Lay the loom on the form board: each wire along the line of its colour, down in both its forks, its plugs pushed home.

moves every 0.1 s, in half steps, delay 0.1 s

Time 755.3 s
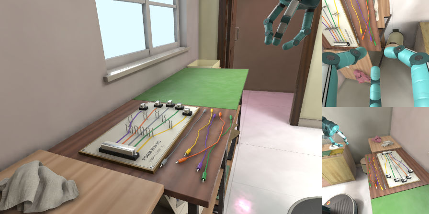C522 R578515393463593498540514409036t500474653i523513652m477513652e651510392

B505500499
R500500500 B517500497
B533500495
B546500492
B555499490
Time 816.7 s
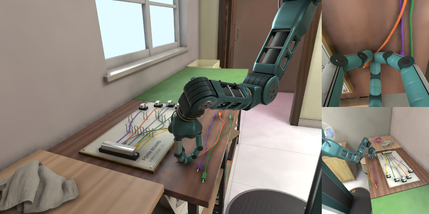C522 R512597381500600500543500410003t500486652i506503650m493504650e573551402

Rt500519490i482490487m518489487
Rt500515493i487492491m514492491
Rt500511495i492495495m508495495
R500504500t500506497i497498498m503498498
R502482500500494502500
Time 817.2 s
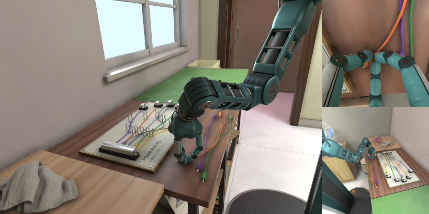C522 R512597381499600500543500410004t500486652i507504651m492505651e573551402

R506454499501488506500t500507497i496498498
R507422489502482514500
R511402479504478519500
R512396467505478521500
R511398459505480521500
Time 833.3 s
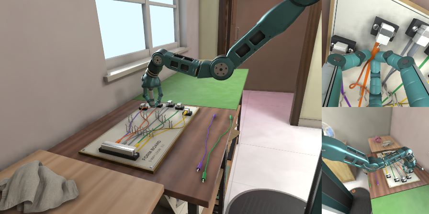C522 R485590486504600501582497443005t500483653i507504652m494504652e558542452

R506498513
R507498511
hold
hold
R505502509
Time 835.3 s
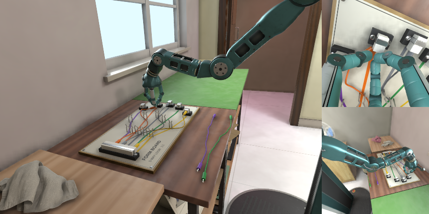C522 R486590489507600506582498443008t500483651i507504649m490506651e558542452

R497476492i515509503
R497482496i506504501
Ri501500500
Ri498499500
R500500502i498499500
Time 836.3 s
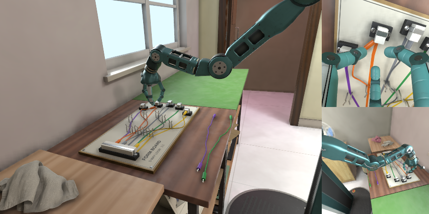C522 R485585488504600504572499430036t500474653i523513653m477513653e555540451

R492490503497538506500
R492488503498536504500
R494490503498536504500
R492492503497534506500
R496496501499522504500
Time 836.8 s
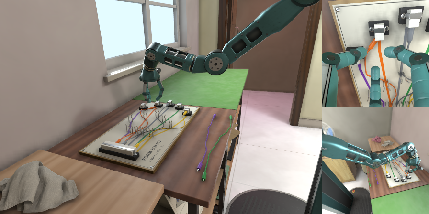C522 R483582489501600501548500412036t500474653i523513653m477513653e552537451

R498498500
R500498500
hold
R500504500t500503500i497498500m503498500
R500530500t500505500i495497500m505497500
R502554500498502500500t500505500
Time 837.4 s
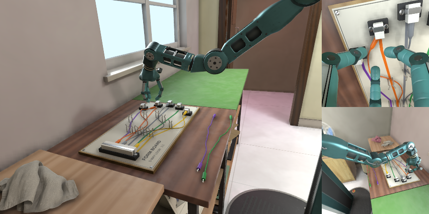C522 R482582489500600501542501409034t500475653i522513653m478513653e551536451

R502558500t500505500i495497500m505497500
R500542500500504500500t500505500i495497500m505497500
R500526500t500505500i495497500m505497500
R500516500t500505500i495497500m505497500
R500510500t500500499i495497500m505497500
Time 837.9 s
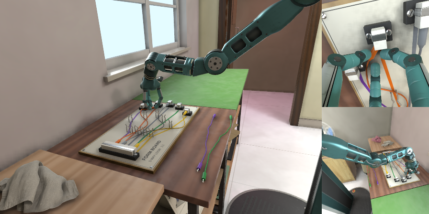C522 R482594489500600500540500409016t500484653i514508653m486508653e552536451

R502510498t500499500i495497500m505497500
R502510498i494497499m505497499
Ri499500499m505497499
Rt500505498i492495496m508496496
Rt500518491i479488485m521488485
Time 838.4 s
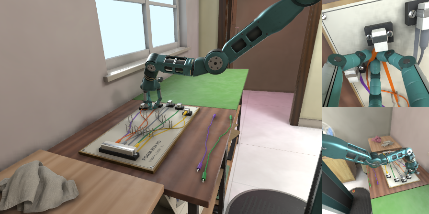C522 R482594489500600501540501409009t500483652i510506653m491505653e552536451

Rt500528483i468481472m531482472
Rt500530480i467481469m533480468
Rt500527482i471483474m530482473
Rt500523486i475485480m525485480
Rt500519489i480487484m520487484
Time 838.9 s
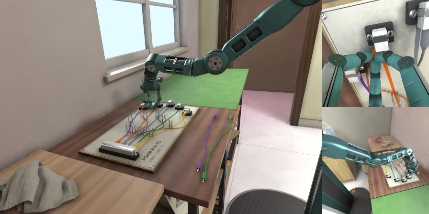C522 R482594489499600501540501409002t500486651i506504651m494503651e552536451

Rt500516492i485490489m515490489
R502506496498498498500t500512494i490492493m510492493
R504502486500486500500t500508497i495495497m505495497
R505496476502474502500t500505498i499497499m502497499
R505492474503466504500i499497499m502496499
R507488481505464505500t500507497i498496498m502496498
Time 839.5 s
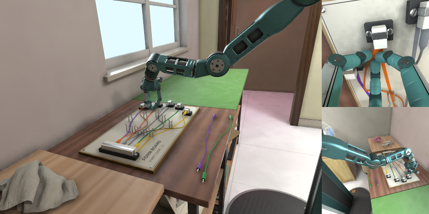C522 R482594486498600501551502414005t500484652i507504652m493504652e556541449

R507488489505462507500i498496498m502496498
R509488495505462507500i498496498m502495498
R510488499505462507500i498496498m502495498
R510486497505462507500i498496499m502495498
R510488497505466507500i499496499m502495498
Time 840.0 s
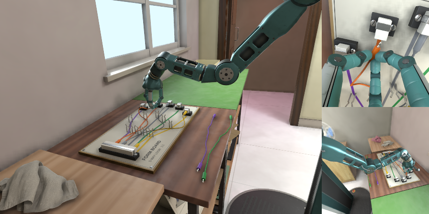C522 R484591484492600504574509433005t500484652i508504652m493504652e562547448

R510488497505472507500i499496499m502495498
R506492499503484504500i499496498m502495498
Ri499496498m502495498
Rt500507496i499496498m502495498
Ri499496498m502495498
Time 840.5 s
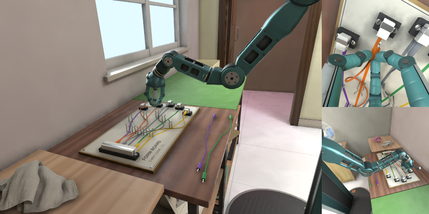C522 R486588484487599506585514449005t500484652i508504652m493504652e568551447

R500502500i499496499m502495498
R498506504500506500500i498496499m502495498
R495512507500510500500t500507497i498496499m502495498
R497510510500508500500i498495498m502495498
R503504510i498496498m502495498
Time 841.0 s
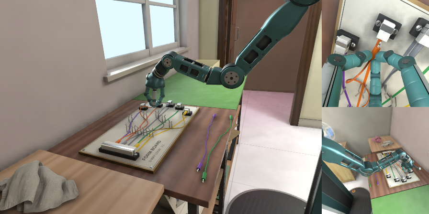C522 R485590485488599507583514446005t500485651i508505652m493504652e567550448

R506498513i498496498m502495498
R506498513i499496498m502495498
R507498511i499496499m502495498
R505500511502502500500i499496499m502495498
Ri499496499m502495498
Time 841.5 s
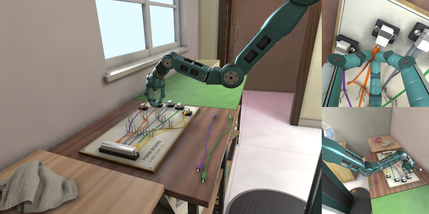C522 R486590486487599506583514445005t500485651i507504652m492505652e567550448

Ri499496499m503495498
R503500506i500496499m503494497
Ri500496499m503494497
R507498511504504497500i500496499m503494497
R508498517509508495500i500496499m503495498
R513500526511508495500i500496499m503494497
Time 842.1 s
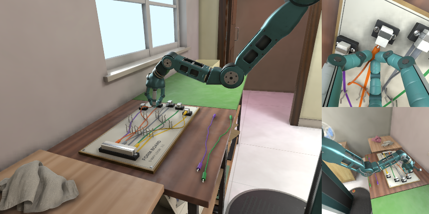C522 R486590487488599508582515444005t500485651i507504652m492505652e567550448

R516502532t500504499i495497497m506496497
hold
R507500521502502498500
hold
hold
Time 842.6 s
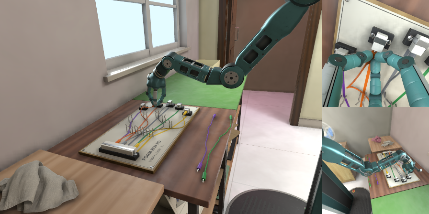C522 R487590489489599511580515443004t500486651i507504652m493504652e567550448

R503500510m505497497
R499500504504502499500t500501499i499500498m501499498
R496500499t500498500i505503500m495503500
R494502497505500495500t500496501i509505501m491505501
R493504493506500489500t500496501i509505501m491505501
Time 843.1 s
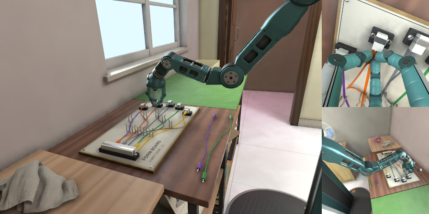C522 R487590489490599513580515442007t500485651i509505651m491505651e566550448

R491506489508502483500t500496501i509505502m492505501
R490510487509502481500t500499501i507504502m496502501
R490508487506500485500i502501500m499500500
R495504491503500490500i499500500
hold
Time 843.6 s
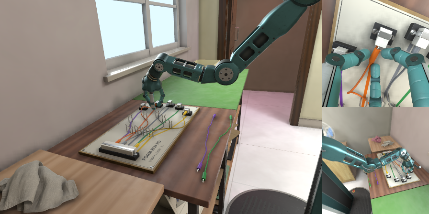C522 R485592486504598518581508442023t500481653i518510653m483510652e559545446

hold
hold
R502500502500502500500t500504499i498499500m502499500
R502500500t500506499i496497500m504498500
Rt500506500
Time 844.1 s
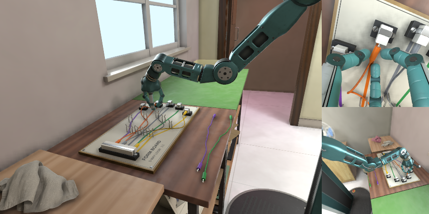C522 R485591486505598519581507442021t500482653i516510653m483510652e559545446

R502500498t500499500i495497500m504498500
Ri499499500m504497500
R504502499m505497499
R502500500m505497500
Rm505497500
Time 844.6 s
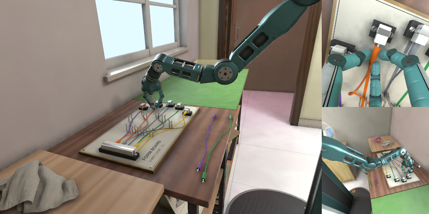C522 R486592486505598519581507441014t500483653i513507653m488507653e560545446

Rm505497500
Rt500510496i488493494m512493493
Rt500516492i480488488m519489486
Rt500518492i480488487m520489485
Rt500520490i479488485m522487483
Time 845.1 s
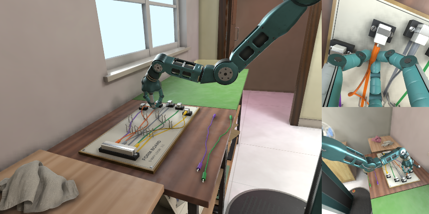C522 R486592486505598519581507441006t500484652i509505651m493504652e560545446

Rt500523487i476486481m524486480
Rt500527483i472484476m529483474
R503502506496500503500t500529481i469482472m531482470
R507502511491500505500t500530480i468482471m532481469
R510502519489500505500
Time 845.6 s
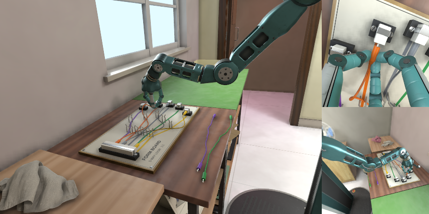C522 R486592486503599517581507441003t500485652i507504650m495503650e561546446

R513502526492500503500
R514502532
R518502535498502500500
R517504537
R517506537
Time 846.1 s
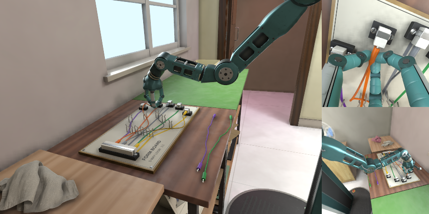C522 R486591486500599510581506442002t500485652i506503649m494503650e562546448

hold
R518502535
hold
hold
R518506535508504497500
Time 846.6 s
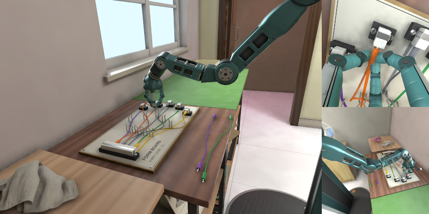C522 R486592487500600510581506442002t500485652i506503649m494503650e562546449

R520508533511504495500
R520510531511502493500
R520510533509502493500
R518508531507502495500
hold
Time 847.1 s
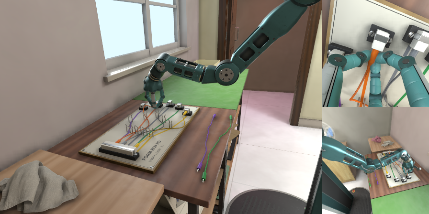C522 R487593487502599515581507442002t500485652i505503649m494503651e562547448

hold
R508502513t500530481i471483473m532482470
R500500502t500521487i480488483m522487481
R498500500t500504496i500500497m501500495
R500498500t500491501i515509503m485509502
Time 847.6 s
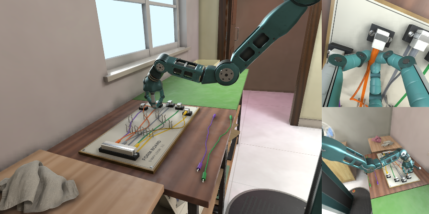C522 R487592487503599517581507442003t500485652i506504649m494503650e561546447

R499494496t500489501i518510504m482510503
R497488494t500489501i519511504m481511503
R495478491t500495500i508505501m492505501
R497472494t500499500i501501500m498501500
R499478496t500501500
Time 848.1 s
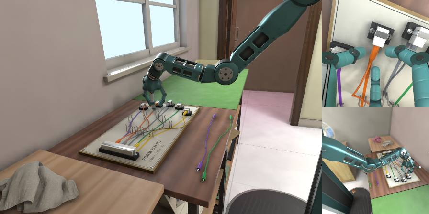C522 R486590486504599517580507441040t500472652i525514652m475514652e560546446

hold
R500498502
hold
R501500504
Rm501500500
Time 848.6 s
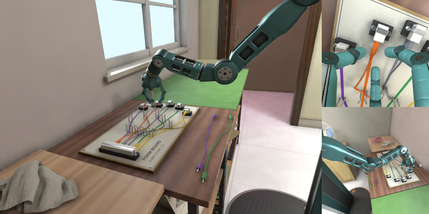C522 R486587486504599517581507441038t500473652i523514652m476514652e560545446

R502486498t500502499i498499499m502499499
R503460490500498500500t500507498i491495497m509495497
R512450467498496500500t500502499i497499499m503499499
R525466429496494499500t500507498i491495497m509495497
R537488400494492499500t500497502i504502502m496502502
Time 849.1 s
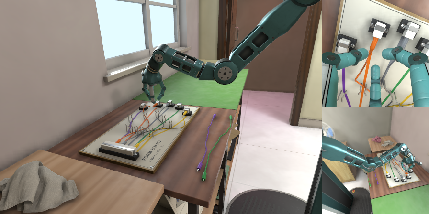C522 R488580482503599516582507443027t500477651i518511650m482511650e561547444

R541496388494492499500
R543498389494492499500t500495502
R543502389496492499500
R541502388494492499500
R541502388494494499500
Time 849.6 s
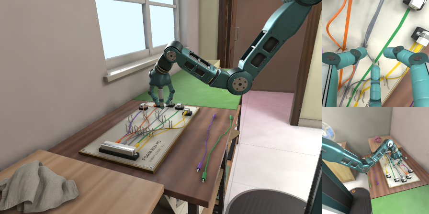C522 R498579453501599512586505449034t500474653i522513652m478513652e571555431

R540500390494494499500
R541500388494492499500
R541500388494492499500
R541500388494492499500
R540502390494492499500
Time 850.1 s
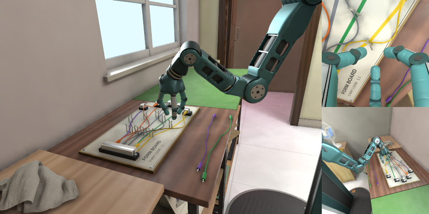C522 R508579424500600508589503454034t500474653i522513652m478513652e579558421

R540500390494494499500
R540506390494494499500
R540512390494492499500
R540524392494492499500
R538534394494492499500
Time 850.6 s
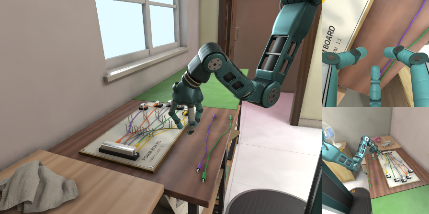C522 R517581399500600504591502459034t500474653i522513652m478513652e583559414

R534536406496492499500
R528530423496494499500
R519520450496496499500
hold
R501502496
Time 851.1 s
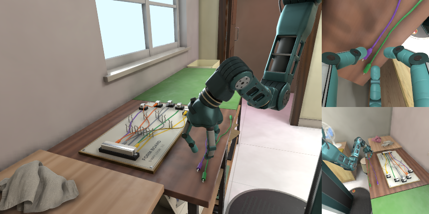C522 R525588377500600501593500464034t500474653i522513652m478513652e587559408

hold
hold
R492516497t500506500i496498500m504498500
R485532494
R485538494t500506500i496498500m504498500
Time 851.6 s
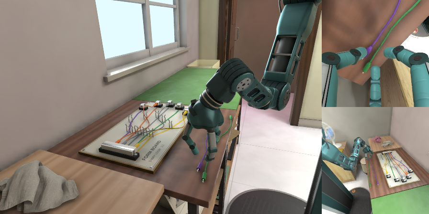C522 R525589376500600500594500465033t500475653i521512652m479512652e587559408

R491534495t500506500i496498500m504498500
R496526498t500506500i496498500m504498500
R498516500t500506500i496498500m504498500
R500510500t500506500i496497500m504497500
R500510502t500506500i496497500m504498500
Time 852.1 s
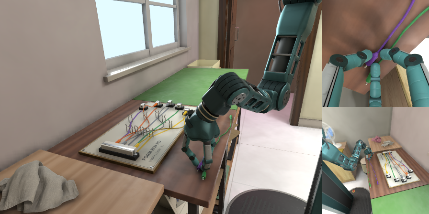C522 R522597375500600500594500465017t500486653i515509653m484509652e587559408

Rt500500499i495497500m500500501
Ri494497500m499500500
Rt500509496i491495495m508495496
hold
hold
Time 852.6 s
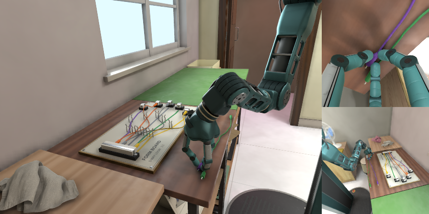C522 R522597375500600499594500465011t500488653i512507653m486508652e588559408

hold
hold
hold
R498504504
R493498507
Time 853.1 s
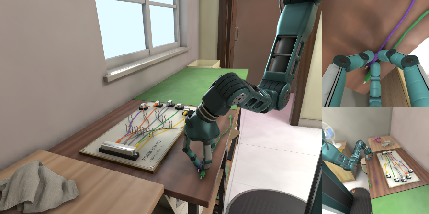C522 R522597375500600499594500465011t500488653i512507652m486508652e588559408

R485498510
R478500511
R485500508
hold
R500500502
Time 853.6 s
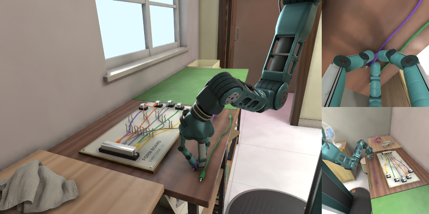C522 R519597377500600500594500465010t500488653i511506652m486508652e586559408

hold
hold
R500500500
Rt500507497i495497497
Rt500502498i498499498m503498498
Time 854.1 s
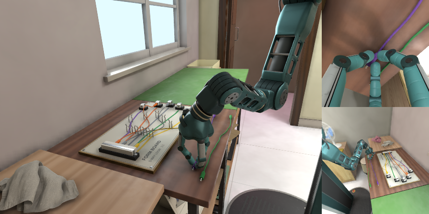C522 R519597377500600500594500465010t500488653i511506652m486508652e586559408

Rt500496499i503502500m499500500
Rt500493499i505503500m497502500
Rt500494499i506503501
Rt500496500
Ri501501501
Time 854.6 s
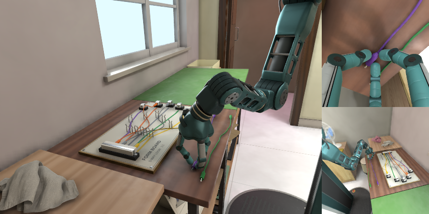C522 R519597377500600500594500465020t500481652i516509652m484509652e586559408

R502500498
R504500497
R508500497
R508500497500502500500
hold
